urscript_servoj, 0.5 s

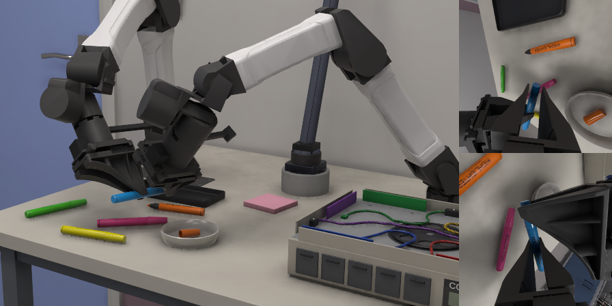R joints 6 9 116 34 55 31, 376 -150 70, 22 60 -77, 24 73 64, 14. L joints 45 38 75 41 59 36, 326 -126 70, -11 -63 -77, 25 73 -63, 22. Camera 1412 605 452, -85 -47 -24, -49 87 1
servoj([0.1020, 0.1654, 2.0297, 0.5985, 0.9538, 0.5344]) # right
rq_move(208) # right
servoj([0.7934, 0.6670, 1.3054, 0.7194, 1.0305, 0.6248]) # left
rq_move(179) # left

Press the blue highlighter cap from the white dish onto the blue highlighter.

servoj([0.0855, 0.1515, 1.9608, 0.8747, 1.2663, 0.2597]) # right
rq_move(242) # right
servoj([0.7866, 0.6966, 1.0794, 1.0680, 1.2757, 0.4478]) # left
